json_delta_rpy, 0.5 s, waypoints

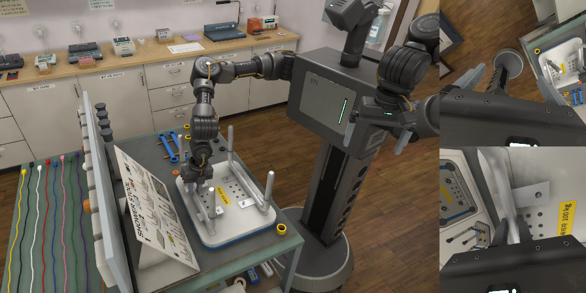R 611 -140 73, 17 -3 -98, -97 15 -18, 21. L 302 280 437, 0 0 -100, 64 -76 0, 110. Base. Camera 937 553 876, -43 -67 -61, -84 54 -1

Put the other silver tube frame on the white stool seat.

{"right": {"position": {"x": -0.5, "y": 0.0, "z": -12.3}, "rotation": {"roll": 0.1, "pitch": -0.1, "yaw": 0.0}, "grip": 0.00}, "left": {"position": {"x": -0.3, "y": -0.1, "z": 0.1}}, "base": {"forward": -0.1, "left": 0.0, "turn_left": 0.0}}
